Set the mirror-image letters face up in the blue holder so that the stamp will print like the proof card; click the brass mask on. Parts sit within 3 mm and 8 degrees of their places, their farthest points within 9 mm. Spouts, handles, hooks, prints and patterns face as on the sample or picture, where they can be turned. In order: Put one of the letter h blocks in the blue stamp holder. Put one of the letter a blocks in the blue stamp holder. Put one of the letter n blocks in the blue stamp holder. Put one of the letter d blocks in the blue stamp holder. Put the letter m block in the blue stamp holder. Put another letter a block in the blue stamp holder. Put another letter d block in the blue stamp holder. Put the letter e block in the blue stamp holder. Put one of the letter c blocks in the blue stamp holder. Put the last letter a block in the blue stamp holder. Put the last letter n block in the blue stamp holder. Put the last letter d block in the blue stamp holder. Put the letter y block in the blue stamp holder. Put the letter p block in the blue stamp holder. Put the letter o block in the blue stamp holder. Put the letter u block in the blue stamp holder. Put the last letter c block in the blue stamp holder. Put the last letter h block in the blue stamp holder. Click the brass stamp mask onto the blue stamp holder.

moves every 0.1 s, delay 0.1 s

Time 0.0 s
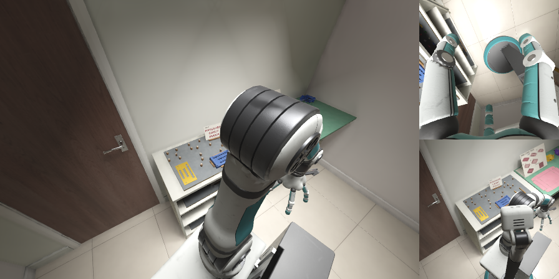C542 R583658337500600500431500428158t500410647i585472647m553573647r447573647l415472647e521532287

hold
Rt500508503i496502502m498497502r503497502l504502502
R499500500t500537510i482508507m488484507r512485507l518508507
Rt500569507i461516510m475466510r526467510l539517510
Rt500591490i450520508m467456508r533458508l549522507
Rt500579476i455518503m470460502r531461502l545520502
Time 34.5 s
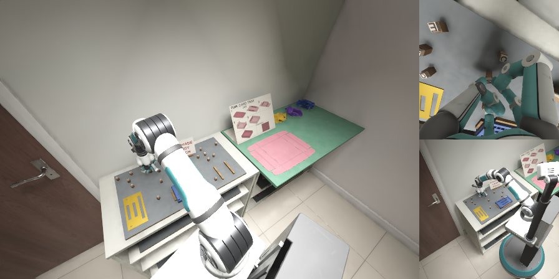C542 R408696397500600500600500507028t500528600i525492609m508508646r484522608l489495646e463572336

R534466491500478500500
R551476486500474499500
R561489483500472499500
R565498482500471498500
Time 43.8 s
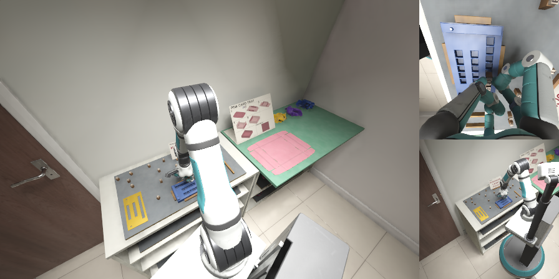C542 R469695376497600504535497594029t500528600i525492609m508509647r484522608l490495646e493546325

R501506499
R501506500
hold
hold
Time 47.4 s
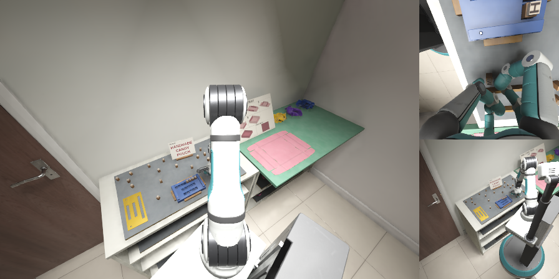C542 R510701383500600500550500587030t500528600i525492609m508511645r484522608l486495646e511549334

Rm495493497l508502497
Rm495493497l508502497
Rm494492496l509503496
Rm494494496
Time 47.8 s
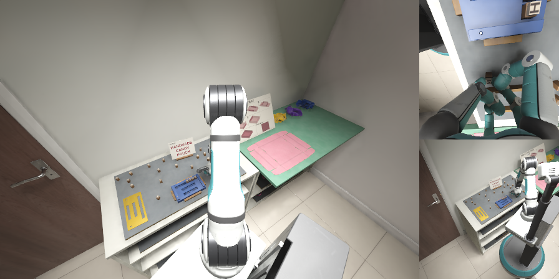C542 R510701383500600500550500587028t500528600i525492609m508508646r484522608l488495646e511549334

Rl508505496
Rm493495496l507505496
hold
hold
R500491499500495500500
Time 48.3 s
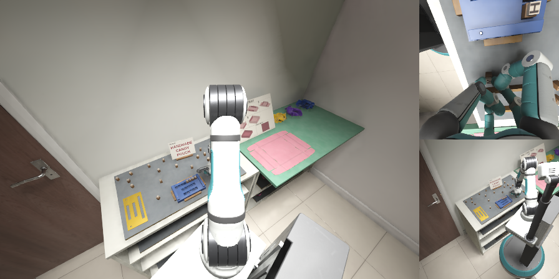C542 R510701383500600500550500587028t500528600i525492609m508508646r484522608l489495646e511549334

R500482499500488500500
R498476499500474500500
R495476498500461500500
R487478497500453500500
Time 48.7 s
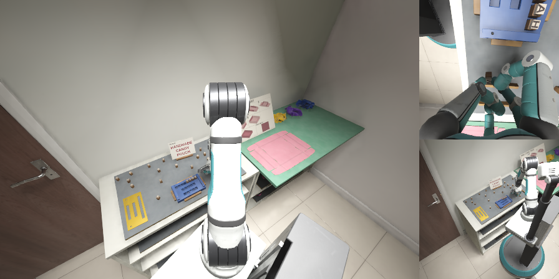C542 R509694383500600500524500597028t500528600i525492609m508508646r484522608l489495646e511546329

R480482495500449500500
R474487495500447500500
R472492495500447500500
R471497494500447500500
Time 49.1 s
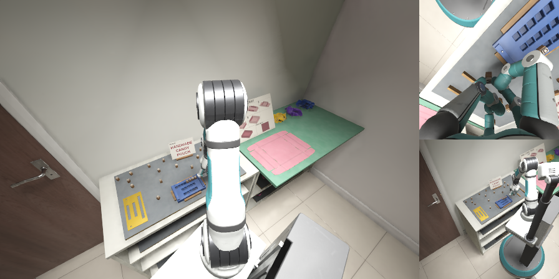C542 R498687381500600500443500582028t500528600i525492609m508508646r484522608l489495646e507542322

R471499493500447500500
R471499494500447500500
R471499494500448500500
R471499494500448501500
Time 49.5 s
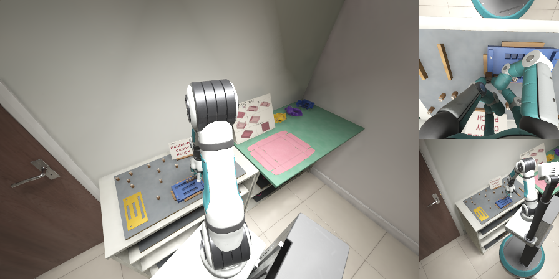C542 R487686379500600500404500528028t500528600i525492609m508508646r484522608l489495646e503541321

R471499494500447501500
R471500494500447500500
R471501494500448500500
R474502494500451501500
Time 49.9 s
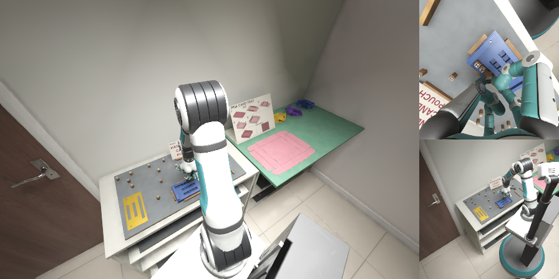C542 R473687376500600500417500444028t500528600i525492609m508508646r484522608l489495646e496542320

R478503495500457501500
R485506496500468501500
R492507498500479500500
R498505499500489500500
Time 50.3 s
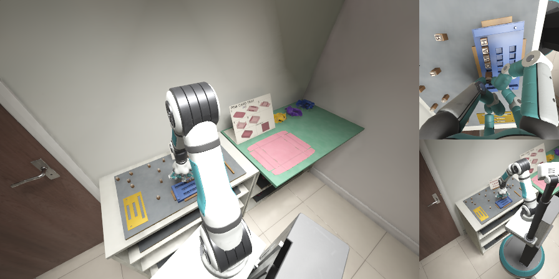C542 R466689375500600500454500411028t500528600i525492609m508508646r484522608l489495646e493544322

hold
R501499499500500501500
hold
hold
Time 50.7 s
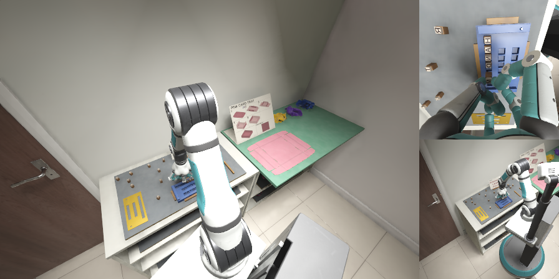C542 R465690375499600499457499410028t500528600i525492609m508508646r484522608l489495646e492544322

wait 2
R502506499
R502512499501500501500
R502514500
R502511500
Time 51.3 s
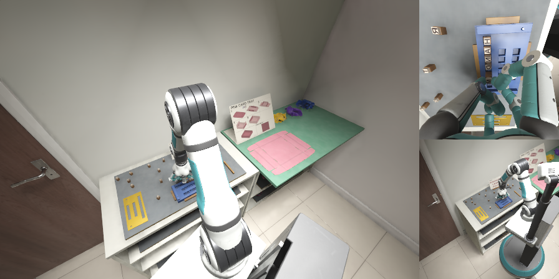C542 R466692374499600500457499410028t500528600i525492609m508508646r484522608l489495646e492545324

R501508500
R501507499
R501507499
R501506499
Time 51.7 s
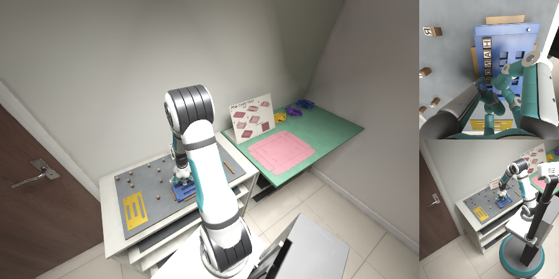C542 R466697375499600500457500410028t500528600i525492609m508508646r484522608l489495646e490547326

hold
hold
hold
hold
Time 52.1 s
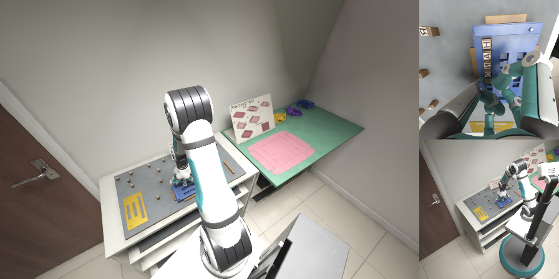C542 R466698374498600500457500410028t500528600i525492609m507508646r484522608l489495646e490548327

hold
Rm504505500l494498500
hold
Rl494498500
R500500500m503505500l495499500
